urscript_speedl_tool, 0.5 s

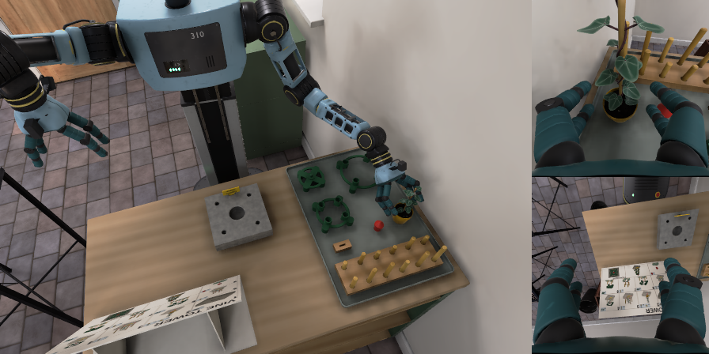R -440 505 453, 0 100 0, 99 0 16, 112, tips 19 -66 131, 19 66 131, -19 66 131, -19 -66 131. L 361 875 513, 38 50 -78, -90 0 -44, 77, tips 18 47 131, 19 -47 131, -19 -47 131, -19 47 131. Base. Camera 951, -5 81 59, 100 6 0

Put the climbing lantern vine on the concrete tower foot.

speedl(in_tool([0.000, 0.000, 0.000, 0.00, 0.00, 0.00]), a=5) # right
rq_move(0) # right
set_thumb([0.000, 0.000, 0.000]) # right
set_index([0.000, 0.000, 0.000]) # right
set_middle([0.000, 0.000, 0.000]) # right
set_ring([0.000, 0.000, 0.000]) # right
speedl(in_tool([0.001, 0.000, 0.015, 0.00, 0.00, 0.00]), a=5) # left
rq_move(95) # left
set_thumb([0.000, -0.013, 0.001]) # left
set_index([0.000, 0.012, 0.000]) # left
set_middle([0.000, 0.011, 0.000]) # left
set_ring([0.000, -0.012, 0.000]) # left
set_base([0.000, 0.000, 0.000])
